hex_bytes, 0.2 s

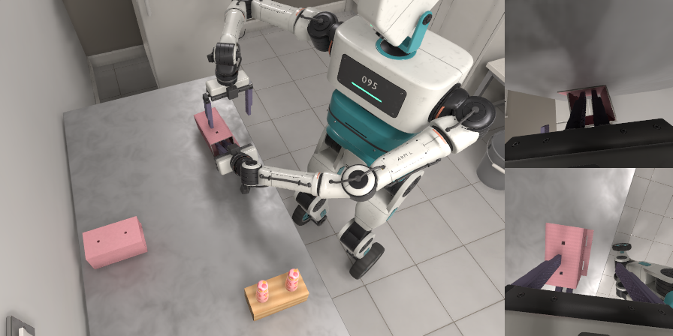R -77 943 907, 0 100 0, 90 0 44, 128. L -107 1009 838, -40 46 79, -89 0 -45, 14. Base. Camera 1027, 0 81 59, 100 0 0

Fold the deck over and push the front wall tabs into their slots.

8058087FD800800800000800800800800800800E48800800800
